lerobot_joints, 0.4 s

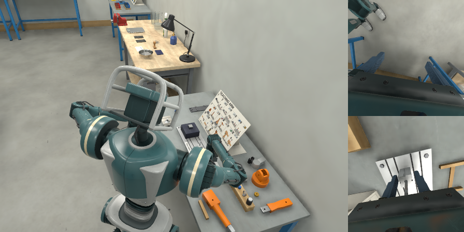R joints 45 27 -60 72 51 -83 -4, 506 -189 808, 0 0 -100, -66 75 0, 44. L joints 69 58 -98 103 72 -67 3, 414 288 864, 0 0 -100, 71 70 0, 110. Torso joints 484. Base. Camera -504 -321 1956, 73 28 -62, 39 -92 5
{"right_j1.pos": 45.2, "right_j2.pos": 26.9, "right_j3.pos": -60.4, "right_j4.pos": 71.9, "right_j5.pos": 51.2, "right_j6.pos": -82.8, "right_j7.pos": -4.0, "right_grip.pos": 40, "left_j1.pos": 68.6, "left_j2.pos": 58.4, "left_j3.pos": -97.6, "left_j4.pos": 102.7, "left_j5.pos": 72.2, "left_j6.pos": -67.5, "left_j7.pos": 3.4, "left_grip.pos": 100, "t1.pos": 484.0, "forward.pos": 0.0, "left.pos": 0.0, "turn_left.pos": 0.0}

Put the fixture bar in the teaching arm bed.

{"right_j1.pos": 45.7, "right_j2.pos": 27.6, "right_j3.pos": -60.0, "right_j4.pos": 73.7, "right_j5.pos": 51.5, "right_j6.pos": -84.3, "right_j7.pos": -3.3, "right_grip.pos": 42, "left_j1.pos": 68.6, "left_j2.pos": 58.4, "left_j3.pos": -97.6, "left_j4.pos": 102.8, "left_j5.pos": 72.2, "left_j6.pos": -67.5, "left_j7.pos": 3.4, "left_grip.pos": 100, "t1.pos": 484.1, "forward.pos": 0.1, "left.pos": -0.1, "turn_left.pos": 0.0}
